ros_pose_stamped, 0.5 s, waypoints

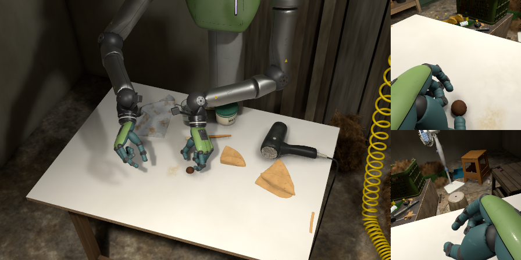R 662 -130 113, 37 69 -62, 89 -45 4, 12, tips 15 28 125, 15 65 125, 6 44 74, -10 40 66, -21 39 60. L 570 9 28, 40 -33 -86, -62 -78 1, 27, tips 16 -18 107, 16 -76 107, 6 -43 74, -10 -40 66, -21 -39 59. Camera 1560 391 1287, -66 -23 -72, -29 96 -5
right_pose: {position: {x: 0.6620, y: -0.1298, z: 0.1129}, orientation: {x: -0.762, y: -0.480, z: -0.379, w: 0.212}}
right_gripper: {position: 0.0115}
right_thumb: {thumb_x: 0.0150, thumb_y: 0.0278, thumb_z: 0.1248}
right_index: {index_x: 0.0150, index_y: 0.0650, index_z: 0.1254}
right_middle: {middle_x: 0.0062, middle_y: 0.0436, middle_z: 0.0738}
right_ring: {ring_x: -0.0098, ring_y: 0.0404, ring_z: 0.0662}
right_little: {little_x: -0.0213, little_y: 0.0394, little_z: 0.0597}
left_pose: {position: {x: 0.5696, y: 0.0094, z: 0.0276}, orientation: {x: 0.910, y: -0.316, z: 0.250, w: 0.093}}
left_gripper: {position: 0.0271}
left_thumb: {thumb_x: 0.0159, thumb_y: -0.0178, thumb_z: 0.1065}
left_index: {index_x: 0.0163, index_y: -0.0763, index_z: 0.1073}
left_middle: {middle_x: 0.0061, middle_y: -0.0435, middle_z: 0.0742}
left_ring: {ring_x: -0.0098, ring_y: -0.0403, ring_z: 0.0658}
left_little: {little_x: -0.0210, little_y: -0.0386, little_z: 0.0592}

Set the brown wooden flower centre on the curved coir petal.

right_pose: {position: {x: 0.6619, y: -0.1300, z: 0.1129}, orientation: {x: -0.762, y: -0.480, z: -0.379, w: 0.212}}
right_gripper: {position: 0.0116}
right_thumb: {thumb_x: 0.0151, thumb_y: 0.0279, thumb_z: 0.1248}
right_index: {index_x: 0.0148, index_y: 0.0648, index_z: 0.1254}
right_middle: {middle_x: 0.0061, middle_y: 0.0438, middle_z: 0.0741}
right_ring: {ring_x: -0.0099, ring_y: 0.0404, ring_z: 0.0655}
right_little: {little_x: -0.0212, little_y: 0.0394, little_z: 0.0597}
left_pose: {position: {x: 0.5764, y: 0.0079, z: -0.0051}, orientation: {x: 0.910, y: -0.316, z: 0.250, w: 0.094}}
left_thumb: {thumb_x: 0.0160, thumb_y: -0.0177, thumb_z: 0.1064}
left_index: {index_x: 0.0163, index_y: -0.0764, index_z: 0.1073}
left_middle: {middle_x: 0.0055, middle_y: -0.0435, middle_z: 0.0741}
left_ring: {ring_x: -0.0098, ring_y: -0.0404, ring_z: 0.0659}
left_little: {little_x: -0.0207, little_y: -0.0386, little_z: 0.0593}
